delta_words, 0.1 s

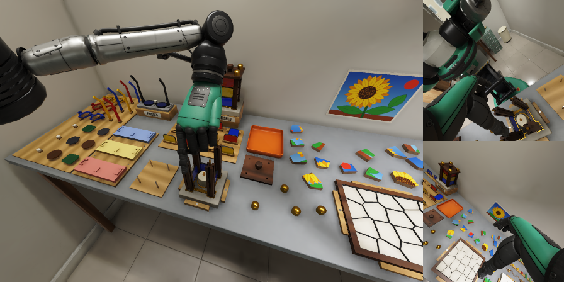R 410 46 189, 0 100 1, 16 -1 99, 96, tips 15 -12 123, 21 106 124, 4 106 125, -13 107 122, -28 104 102. L -41 261 260, 1 100 0, 30 0 96, 71, tips 15 12 123, 16 -105 124, 6 -43 75, -10 -40 66, -22 -40 59. Base. Head 9 33. Camera 464, -2 68 73, 100 3 0

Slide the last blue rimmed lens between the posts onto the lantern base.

L right 3 up 12 away 3 ccw 2 close 13t500487501i499508501m500500500r500500500l501501501 B500500500
